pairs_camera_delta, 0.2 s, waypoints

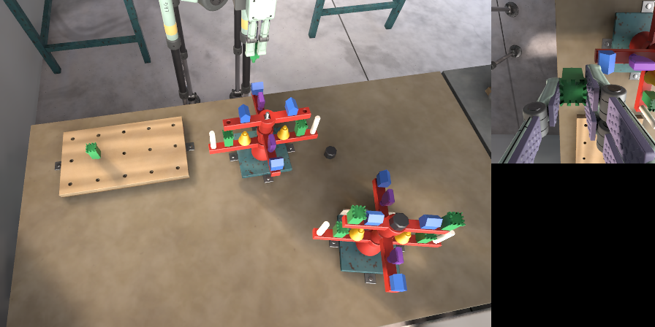R 20 -268 744, -3 45 89, 19 88 -44, 22. Camera 776, 2 -46 -89

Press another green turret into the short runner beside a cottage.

position x=+56 y=+14 z=-19 rotation rx=-0.2 ry=+0.4 rz=-0.1 grip=-22
